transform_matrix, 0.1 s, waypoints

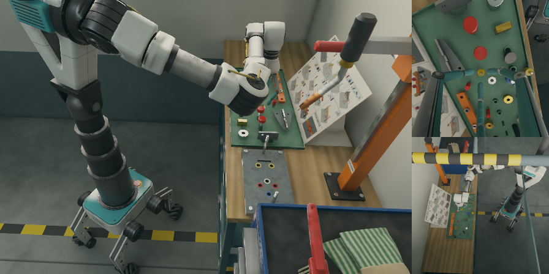R 518 -490 848, -4 -7 -100, 36 93 -8, 36, tips 0 -25 200, 21 12 199, -21 12 199. Base. Camera -412 -741 1583, 60 35 -72, 52 -86 2
matrix: -0.934 0.355 -0.038 0.518 0.357 0.932 -0.068 -0.490 0.011 -0.077 -0.997 0.848; gripper: 0.036; thumb: 0.000 -0.025 0.200; index: 0.021 0.012 0.199; middle: -0.021 0.012 0.199
base: 0.000 0.000 0.000

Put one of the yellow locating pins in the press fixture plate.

matrix: -0.934 0.356 -0.036 0.518 0.358 0.932 -0.064 -0.490 0.010 -0.073 -0.997 0.845; gripper: 0.035; index: 0.020 0.012 0.199; middle: -0.020 0.012 0.199
